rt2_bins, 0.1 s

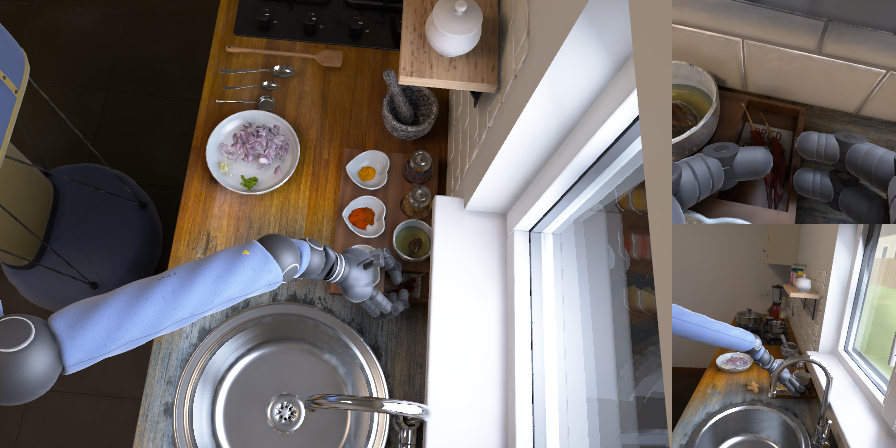R 1080 -302 945, 76 2 -64, 11 -99 9, 16, tips 0 -20 159, 15 19 160, -15 18 160. Base. Camera 944 -640 2214, -1 35 -94, 100 9 2

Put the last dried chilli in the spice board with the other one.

0 126 128 138 128 128 128 228 128 128 128 128 128 128 128 128 128 128 128 128
